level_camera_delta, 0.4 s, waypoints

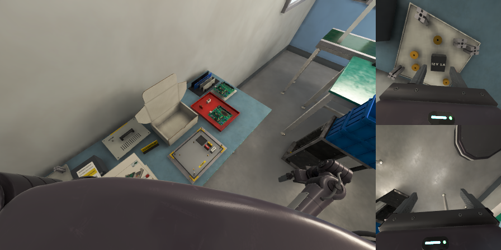R 508 692 112, 0 100 0, -99 0 17, 110. L -676 670 40, 0 100 0, -43 0 -90, 58. Base. Head 10 58. Camera 741, 0 85 53, 100 0 0

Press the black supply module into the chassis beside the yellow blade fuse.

R500500500 L500506500 B500500500 E500500
